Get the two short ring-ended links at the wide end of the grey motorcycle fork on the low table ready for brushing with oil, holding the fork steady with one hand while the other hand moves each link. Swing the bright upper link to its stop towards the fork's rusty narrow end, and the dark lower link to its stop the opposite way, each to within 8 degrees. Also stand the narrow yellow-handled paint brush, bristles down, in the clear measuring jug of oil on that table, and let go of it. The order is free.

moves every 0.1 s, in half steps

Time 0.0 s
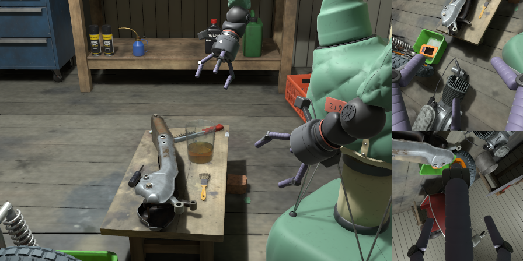C526 R512619588462568437585499448102e546491624 L544624468449567554571497570102e619507443

R503496501 L503498501
R502500499 L502502499
R502510499e499514498 L502510499e500514500
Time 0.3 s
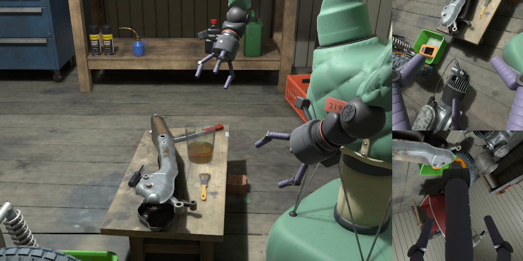C526 R512619588462568437585498448102e546491624 L544624468449567554572497570102e619508443

R502518499e499524498 L502518499e500524500
R503518501e498520501 L503518501
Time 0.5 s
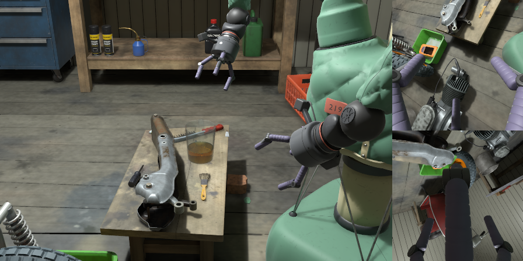C526 R512621588463568437585498448102e546493624 L544626468450567554571497570102e619509443

Re498512501
hold
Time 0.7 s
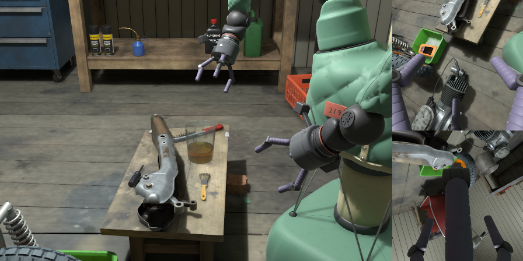C526 R512622588463568437585498448102e546494624 L544627468449567554571497570102e619511443

hold
R500510493501484502460
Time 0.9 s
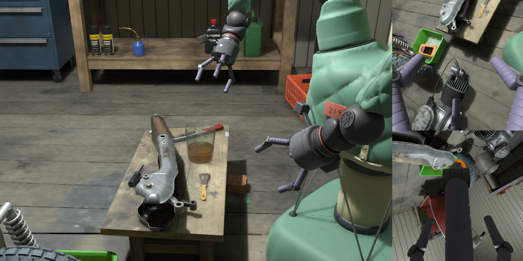C526 R512623588463568437585499448102e546494624 L544627468449567554571497570102e619511443

R499524484501466504460
R499542474502446506460
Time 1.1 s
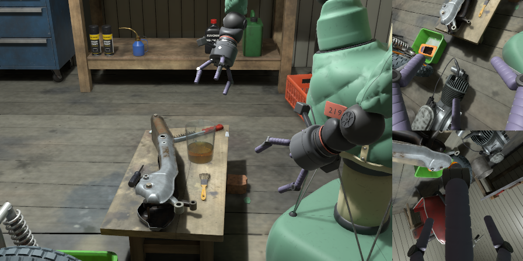C526 R512624587467568434589499454102e544496624 L544627468449567554571497570102e619511443

R500554468503432508500
R500560468506424508500
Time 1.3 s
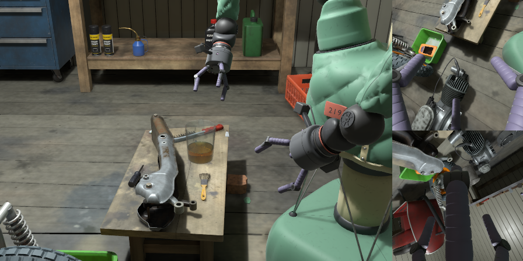C526 R512630584482568429597502477090e539501625 L544627468449567554571497570102e619511443

R500560468508420509460
R500560471510420510460
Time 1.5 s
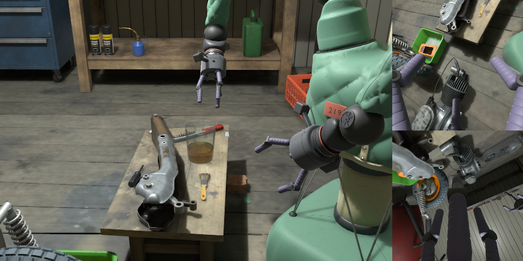C526 R512636581497569428600505501062e534507624 L544627468449567554571497570102e619511443

R498558472512420511500
R499560474512422511500
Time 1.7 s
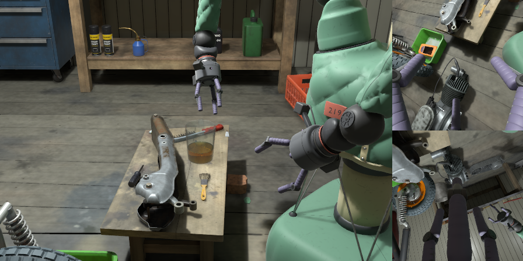C526 R511641579512571431597508524055e528512621 L544627468449567554571497570102e619511443

R499558474513422513500
R500560476515422511500
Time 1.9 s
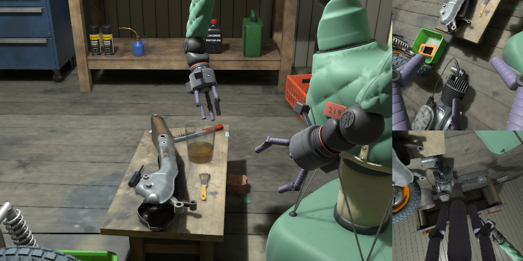C526 R511646576524574438588510546042e523516617 L544627468449567554571497570102e619511443

R499558477515420511500
R497558478515420511500
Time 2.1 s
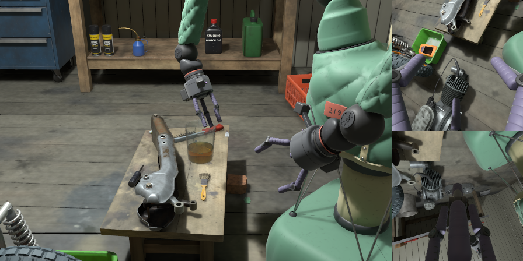C526 R511651574535578448575510566042e519520612 L544627468449567554571497570102e619511443

R495558479515420511500
R495560479517422510500
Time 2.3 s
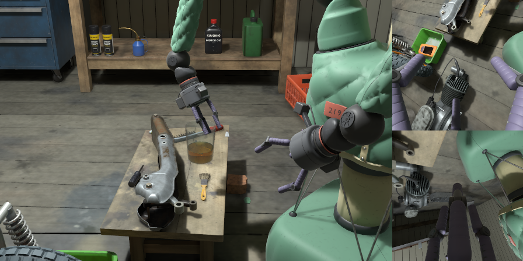C526 R511657573544581461557509582042e515524606 L544627468449567554571497570102e619511443

R496560481518422512500
R495560482518422512500
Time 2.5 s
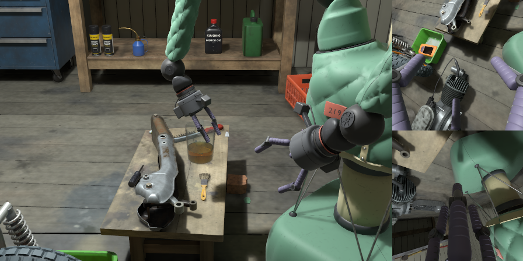C526 R510662571549584475537506593042e512529600 L544627468449567554571497570102e619511443

R493560483518420512500
R492560481518420512500
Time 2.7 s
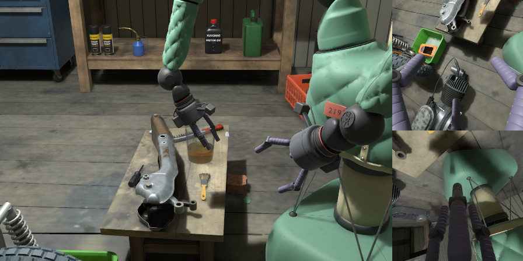C526 R510666570550586487520503598042e510533593 L544627468449567554571497570102e619511443

R492562481516422513500
R490562482516422513500
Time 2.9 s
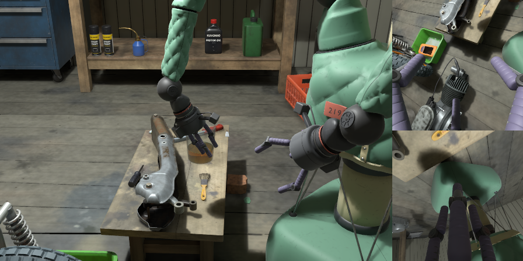C526 R509673568547588506492497600042e508537585 L544627468449567554571497570102e619511443

R491564484515422511500
R489566484515420511500
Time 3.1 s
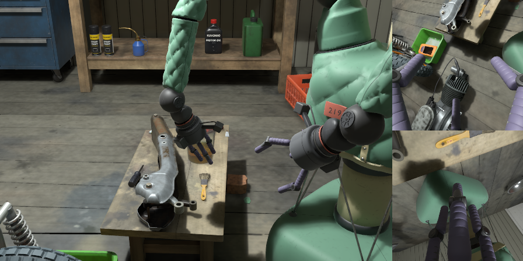C526 R508679566541589520469493595042e508542578 L544627468449567554571497570102e619511443

R490568485513420513500
R490570485513420513500
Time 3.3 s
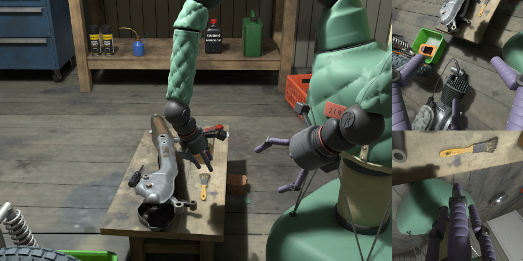C526 R507685565532589533448488585042e508548572 L544627468449567554571497570102e619511443

R491572487512420514500
R489576488510420515500
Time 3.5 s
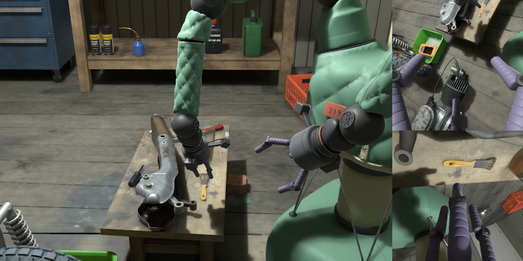C526 R506691564521588542431483570042e510554566 L544627468449567554571497570102e619511443

R490580492509426513500
R494582502506450513500
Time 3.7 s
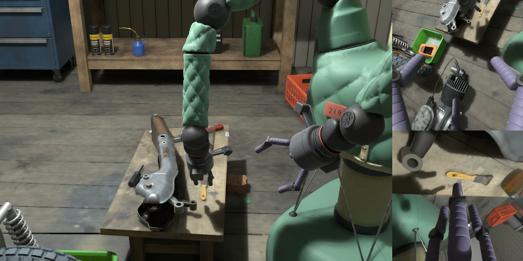C526 R505698563508588547418479553042e512560562 L544627468449567554571497570102e619511443

R497576509
R499552513502494506500
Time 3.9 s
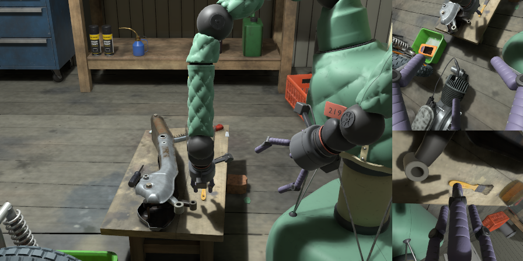C526 R504705564503588548416476548042e514567561 L544627468449567554571497570102e619511443

hold
R501506504
